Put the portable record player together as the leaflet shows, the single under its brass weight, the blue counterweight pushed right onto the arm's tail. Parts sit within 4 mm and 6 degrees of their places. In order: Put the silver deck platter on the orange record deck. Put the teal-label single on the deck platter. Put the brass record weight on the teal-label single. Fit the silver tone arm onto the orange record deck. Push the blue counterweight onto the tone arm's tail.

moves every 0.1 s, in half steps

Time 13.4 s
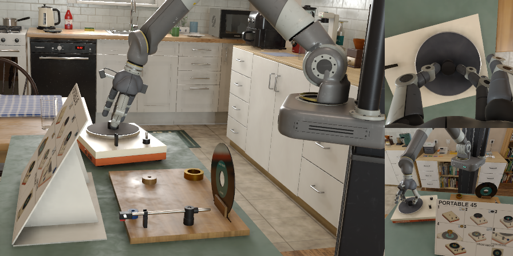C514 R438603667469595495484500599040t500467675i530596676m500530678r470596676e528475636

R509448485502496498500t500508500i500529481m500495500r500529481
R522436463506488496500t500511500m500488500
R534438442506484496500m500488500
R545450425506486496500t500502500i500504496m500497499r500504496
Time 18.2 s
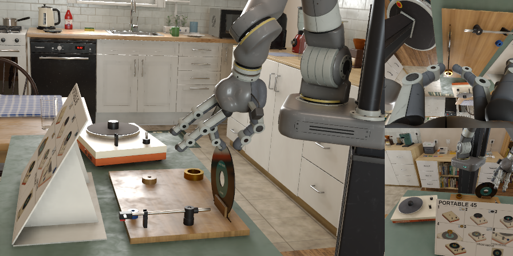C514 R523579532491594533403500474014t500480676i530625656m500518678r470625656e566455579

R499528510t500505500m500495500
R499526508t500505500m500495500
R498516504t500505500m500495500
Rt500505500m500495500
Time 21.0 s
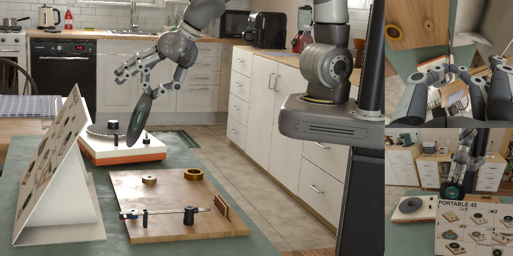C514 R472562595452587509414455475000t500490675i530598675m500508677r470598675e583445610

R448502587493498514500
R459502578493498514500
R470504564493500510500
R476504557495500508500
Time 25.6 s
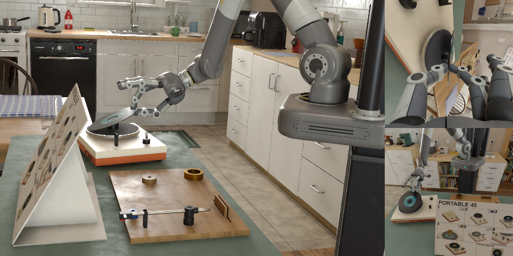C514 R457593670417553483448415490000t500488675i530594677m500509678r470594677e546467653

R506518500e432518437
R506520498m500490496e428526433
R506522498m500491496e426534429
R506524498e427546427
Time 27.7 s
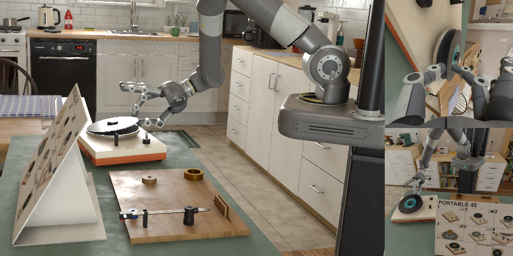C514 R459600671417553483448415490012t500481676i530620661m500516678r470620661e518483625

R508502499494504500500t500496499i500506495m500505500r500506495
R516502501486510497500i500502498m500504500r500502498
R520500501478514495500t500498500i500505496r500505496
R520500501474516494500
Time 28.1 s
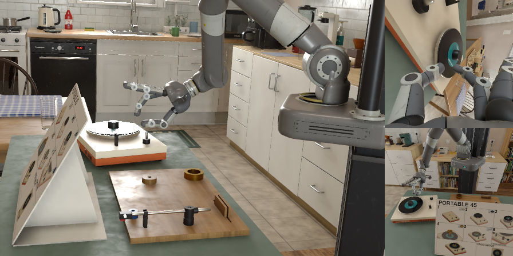C514 R462600671417553484445416506020t500477676i530623659m500520678r470623659e519482626

R518500501472518494500i500504497r500504497
R520500501472518494500r500501499
R526494502482510497500
R528484498t500495500m500505500
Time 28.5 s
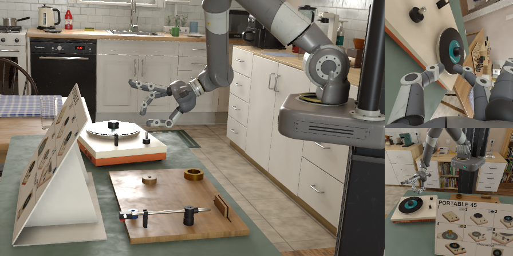C514 R467599672417553484444421525020t500477676i530624658m500521678r470623658e521480629

R520472475494498494500t500487500m500513500
R508466444491494487500t500479500m500521500r500502498
R503472418487488481500t500479500m500521500
R506482402484486475500m500514500
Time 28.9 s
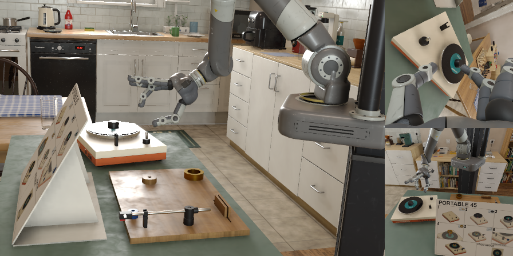C514 R469593658425560474434430527060t500458676i530624658m500541678r470623659e528471622

R513490399484488473500r500503497e534464444
R517496397486490473500
R523500399488490471500
R530500402490490469500
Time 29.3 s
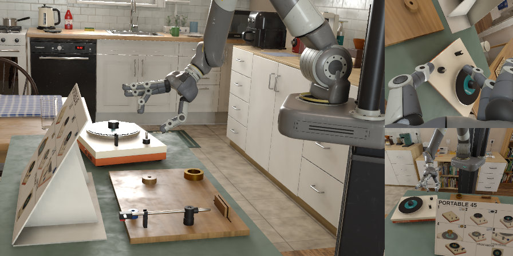C514 R474592636441572462419449528069t500453676i530624658m500545678r470622659e537463610

R536502404492490467500
R540506406496490468500e537480452
R546508409498492466500e539482450
R554510411502494466500e541484455
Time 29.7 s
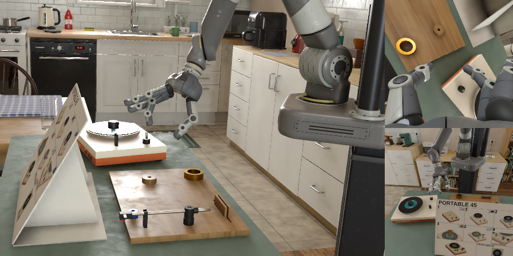C514 R484593616464583457407472524069t500453676i530624658m500545678r470622659e546458599

R559514418506494466500e541486455
R563518422510496467500e539490452
R565528428516496469500e537494448
R566536436520498473500e532502442
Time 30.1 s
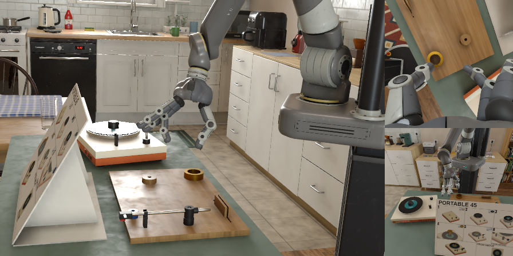C514 R498598599486593465402493520069t500453676i530624658m500545678r470622659e555456588

R555546451517500479500
R538552468513500485500
R519544485508498493500
R506532494
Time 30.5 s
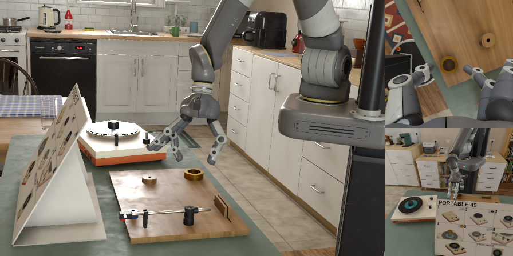C514 R506608593495596474402500519069t500453676i530624658m500545678r470622659e555460578

R502518500
hold
hold
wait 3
R498502500
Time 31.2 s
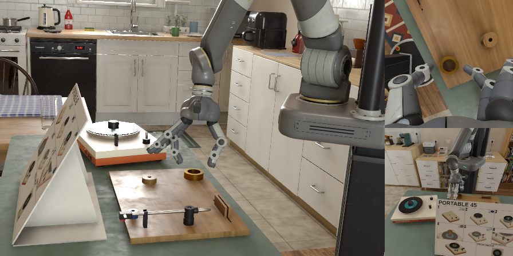C514 R506609594495596473402500519069t500453676i530624658m500545678r470622659e553461577

hold
hold
hold
R500516500
R500530502498500500500t500504500m500496500r500502498
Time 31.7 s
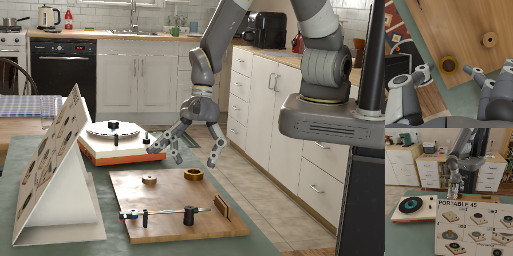C514 R505610594495596473402500519069t500453676i530624658m500545678r470622659e551462577

R498532502t500512500m500488500
R500526500t500512500m500488500
R502522500t500502500m500497500
R502520500t500507499i500499501m500490498r500501499
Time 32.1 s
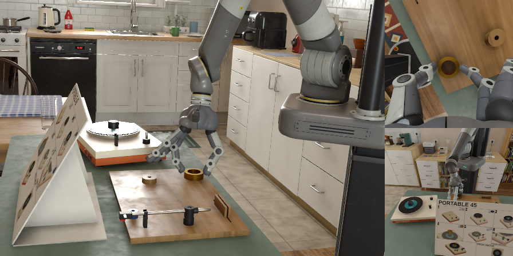C514 R505616594495596473402500519052t500461676i530624658m500536678r470621660e545466576

R500514500t500512497i500495504m500481495r500498502
Rt500517496i500491507m500475493r500494505e501506492
Ri500492507r500492506
Rt500517496i500492506r500491506
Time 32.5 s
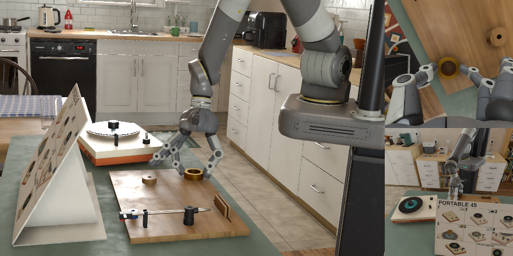C514 R505617594495596472402500519049t500462676i530616664m500534678r470616664e544468575

Ri500492506r500493505
Ri500492505r500492505
Ri500492505m500476493r500492505
hold
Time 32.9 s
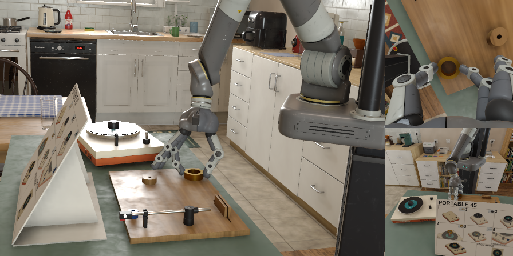C514 R505617594495596473402500519049t500462676i530607671m500534678r470606671e544468575

Ri500494503r500495503
R502504500
Ri500495502r500497501
Ri500495502
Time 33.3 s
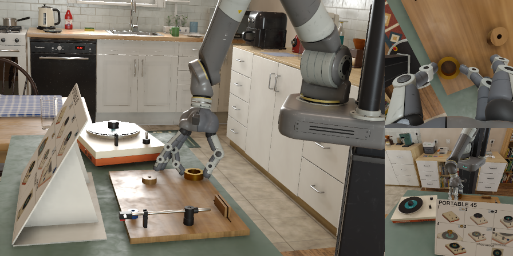C514 R505617594495596473402500519049t500462676i530600674m500534678r470601674e544468575

Ri500495502r500498501
Ri500496502r500496502
R500500500
R500494500
R494474502500508500500
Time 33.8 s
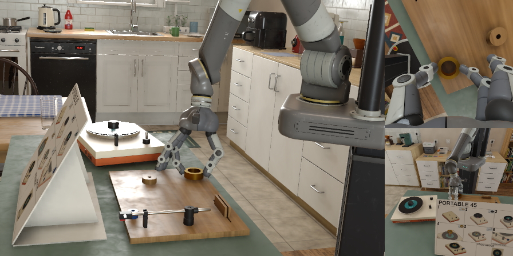C514 R505616594495596473402500520049t500462676i530595676m500534678r470598675e545467575

R481442509500518500500r500497501
R471420520500526500500
R464414536500530500500e555462522
R457422549500534500500
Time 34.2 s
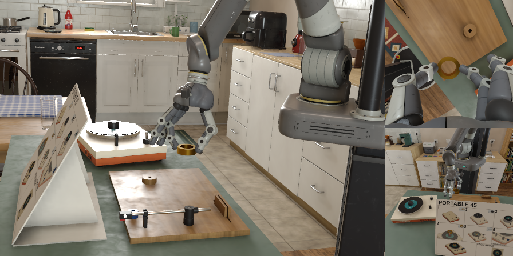C514 R498599601489596474408500540049t500462676i530595676m500534678r470595676e557459579

R452438557500536498500
R448458565500536498500
R441470568500536500500
R435480572500536502500e456526493
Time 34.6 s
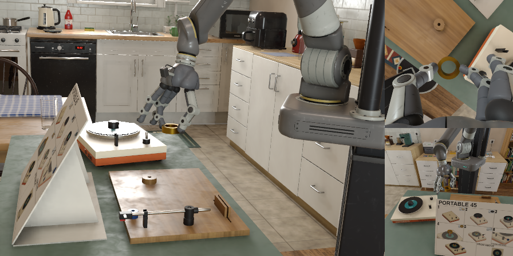C514 R486589615483596478423501564049t500462676i530595676m500534678r470595676e555458581

R431486576500536502500
R427492577502534500500
R427496579502532500500
R427500579500532502500
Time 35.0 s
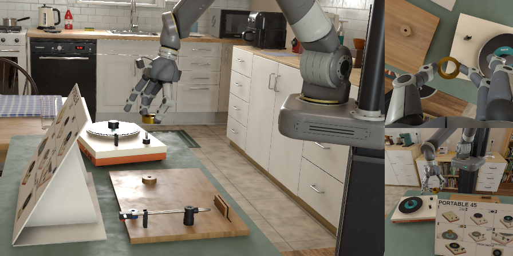C514 R469587633478596484443501582049t500462676i530595676m500534678r470595676e541467581

R427500577500532502500e433548516
R429502578502534502500e435552512
R431504574502536502500e441552516
R433504570502534502500e445554520
